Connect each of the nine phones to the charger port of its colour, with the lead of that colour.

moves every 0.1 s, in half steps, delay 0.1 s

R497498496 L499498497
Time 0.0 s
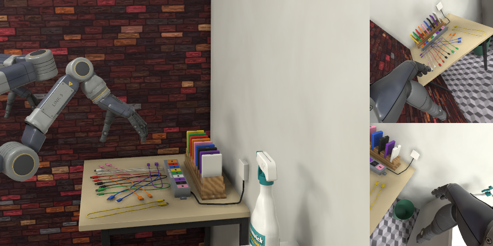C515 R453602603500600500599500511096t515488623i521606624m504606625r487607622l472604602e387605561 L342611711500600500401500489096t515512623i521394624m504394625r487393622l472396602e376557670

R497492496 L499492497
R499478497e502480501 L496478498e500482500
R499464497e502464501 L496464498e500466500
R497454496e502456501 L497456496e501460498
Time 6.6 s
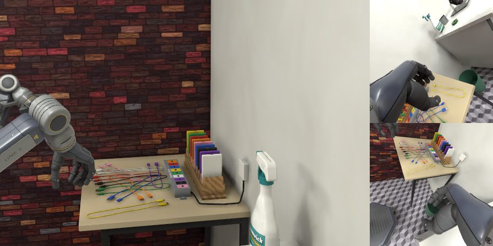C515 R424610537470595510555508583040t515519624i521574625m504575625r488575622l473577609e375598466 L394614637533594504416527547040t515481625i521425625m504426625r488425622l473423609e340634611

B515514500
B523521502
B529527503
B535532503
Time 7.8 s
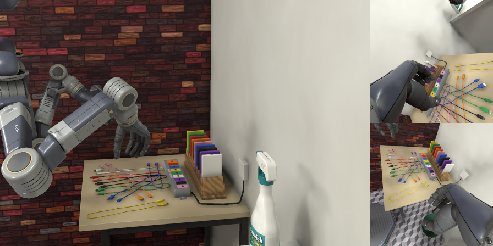C515 R456611596470595510552508585040t515519624i521574625m504575625r488575622l473577609e407598521 L423614695533594505415527545040t515481625i521425625m504426625r488425622l473423609e368634664

R496498500 B546543504
B543540504
B539537503
B534532503
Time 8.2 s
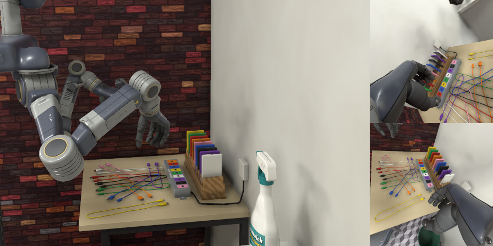C515 R469611622470595509551508585040t515519624i521574625m504575625r488575622l473577609e421599546 L434614720532594505414527544040t515481625i521425625m504426625r488425622l473423609e380634689

B529527502
B523521502
B517515501
B510509501
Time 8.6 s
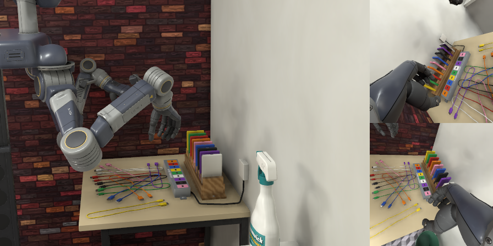C515 R476611637470595509551508586040t515519624i521574625m504575625r488575622l473577609e429599563 L441614736532594505414527543040t515481625i521425625m504426625r488425622l473423609e388634705

hold
hold
B500500500
Lt500502500i499498501m500502500
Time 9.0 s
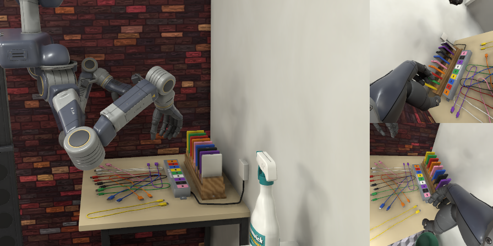C515 R477610638470595509551508586040t515519624i521574625m504575625r488575622l473577609e431599566 L441614737533594506414527543040t515481625i521425625m504426625r488425622l473423609e390634708

Lt500510501i498489502m500514492r500509497l500503500
Lt500521501i496478501m501524476r501523484l503519495
Lt500527499i495474498m502528460r502535460l506535478
Lt500522497i496480496m502516461r502525453l506534457
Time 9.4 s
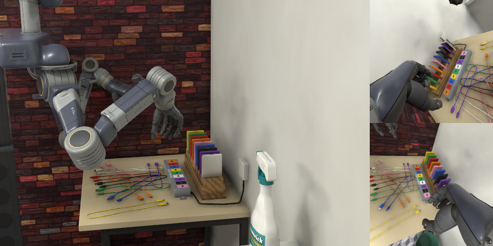C515 R478611639470595509551508586040t515519624i521574625m504575625r488575622l473577609e432599566 L442614737532594506414527543053t515495626i518409627m505445609r488442612l474435607e390634709

Lt501512497i498490497m501506475r501510463l502517459
Ll501503476
Lm500500496l500499491
Lt500501500r500500498l501500496
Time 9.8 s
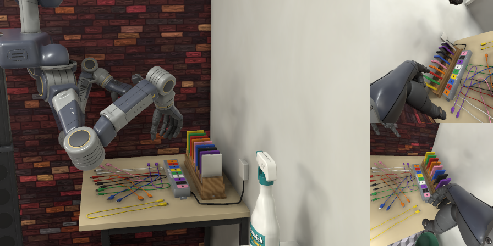C515 R477611639470595509551508586040t515519624i521574625m504575625r488575622l473577609e431599566 L442614737532594506414527543071t515512623i515395624m506456576r490460568l478461563e390634709

Rt500498501i499503501m500498500 Ll500500498
Rt500490502i498511502m500486492r500492496l500497500 Ll500500498
Rt500479501i496522501m501475476r501473482l503481495
Rt500474499i495526498m502472460r502466462l506465478
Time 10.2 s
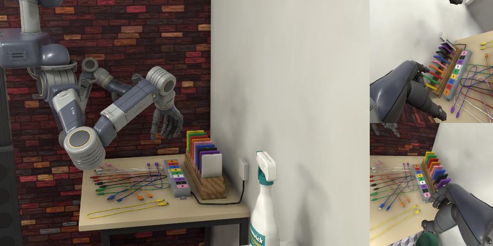C515 R477611639470595509551508586045t515514626i520582627m504566620r488570619l473575609e431599566 L442614737532594506414527543073t515513623i515394624m506456575r490460566l478461560e390634709

Rt500478497i496520496m501484461r502477455l506466457
Ri498510497m501494478r501491467l503482458
Rm501498492r501499485l500497475
Rm500500495r500500497l500500493
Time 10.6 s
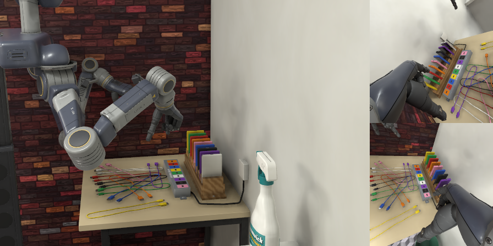C515 R477611639470595509551508586071t514489623i515605624m506544579r490540572l479538565e431599566 L442614737532594506414527543072t515512623i515394624m506456575r490460566l478461559e390634709

Rt501501500i500495501r500500495l500501497 Lt500498501i500502501
Rt501509502i500489502m500501497 L502498492498504499500t500490502i500510502
Rt501513501i500485501 L506494478496510500500t500488501i500511501e498502508
Rt500515501i500486501 L517498451491526500500t500487501i500513500e493506519
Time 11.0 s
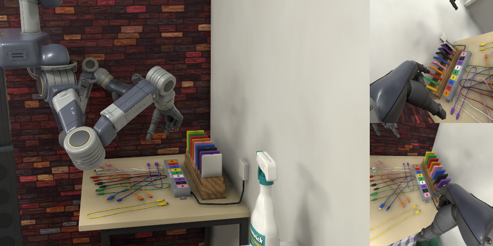C515 R477611639470595509551508586063t515493624i515598625m506544575r490540567l478539560e431599566 L443614736533594504415528545065t515508624i515401625m506456575r490460566l478461559e390634709

Rt500511500i500488500 L528506423486544502500t500491500i500511492e493508519
Rt499511500i499488500 L531512408485556504500i500513485e499504517
Rt500512500i500489500 L526516408485562504500i501511484e503500517
Rt500511500i500488500 L521520415488562506500t500495494i501510490e507500523
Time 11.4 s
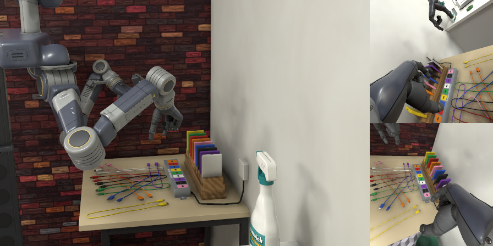C515 R477611639470595509551508586039t515508625i515581626m506544575r490540566l478539560e431599566 L448615718528595485434531568044t515496625i515419615m506456575r490460566l478461559e389635712

Rt500510500i500488500 L516524425491562505500t500490486i501510496e511500532
Rt500509500i500488500 L511526436494562504500t501489483i501510499e516498541
Rt500509500i500494500 L505526443495564502500t501491487i501506500e520496547
Rt500510500i500496500 L502526450496564500500t501491494i501504500e524492551
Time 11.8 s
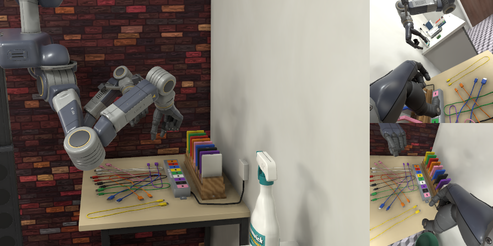C515 R477611639470595509551508586019t515521625i515567626m506544575r490540566l478539560e431599566 L451621701513595470470533590027t516485610i517431608m506456575r490460566l478461559e391635719

Rt500503499i500494499m500500499r500500499l501500499 L498526457496564498500t501490498i500502500e527486555
Rt500501500i500498500m500500499 L493528463498564499500t500498499i500502499e531480557
Rt500502500m500499500 L489528468499564497500t500503500i500501500e537476558
Rm500500501 L487528472499564497500t500498500e541470557
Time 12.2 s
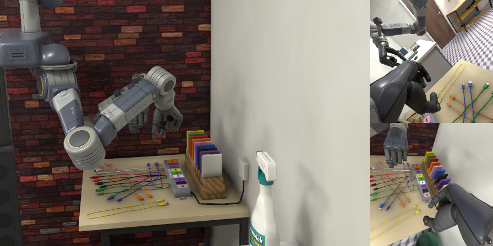C515 R477611639470595509551508586012t515526624i515563625m506544574r490540566l479539559e431598566 L451627692497594466516534593018t517477606i517433608m506456575r490460566l478461559e397632730

L485528475499564497500e547460556
Rr500500501 L483530481499564497500e549452550
L481530484499564497500t500499499i500501499e553444543
L477530489500564496500i500499500e556436536
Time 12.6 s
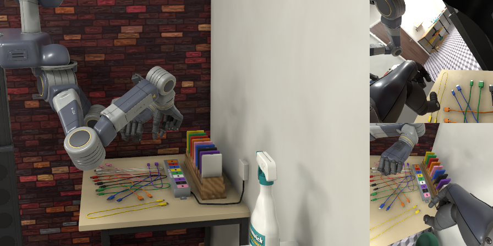C515 R477611639470595509551508586010t515529625i515564626m506544575r490540566l479539559e431599566 L447634687483594470558534574015t517475607i517434608m506456575r490460566l478461559e407624742

L474532490500564496500t501498500e559432526
L472532493500564496500i500499500e558428512
L470532497500564496500e556426498
L468532502500564496500e552432485
